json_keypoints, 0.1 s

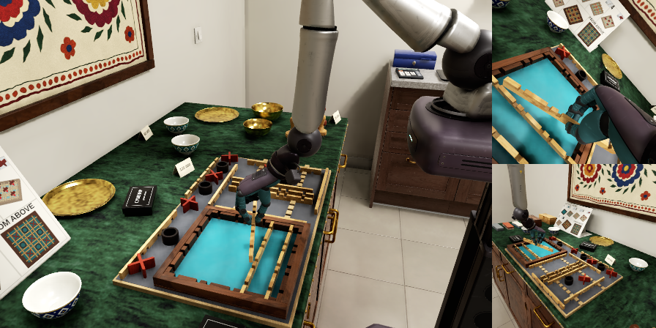R 482 137 104, 0 -2 -100, 97 26 0, 3, tips 15 37 124, 24 55 125, 7 55 125, -10 42 56, -22 42 51. Base. Camera 256 861 643, 28 -84 -46, -95 -32 -1
{"arm": {"points": [481.4, 138.6, 223.8, 470.9, 133.7, 103.8, 493.0, 139.6, 103.8], "thumb": [15.1, 37.0, 124.1], "index": [23.7, 55.0, 125.4], "middle": [7.1, 54.9, 125.2], "ring": [-10.4, 41.9, 56.2], "little": [-21.9, 41.7, 50.8]}, "base": [0.0, 0.0, 0.000]}

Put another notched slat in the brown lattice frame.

{"arm": {"points": [478.5, 171.1, 216.1, 468.6, 168.2, 96.1, 488.5, 169.5, 96.1], "thumb": [17.0, 53.8, 117.9], "index": [22.2, 47.5, 122.6], "middle": [6.1, 47.0, 121.3], "ring": [-10.6, 42.2, 56.1], "little": [-21.2, 41.0, 51.1]}, "base": [0.0, 0.1, 0.000]}
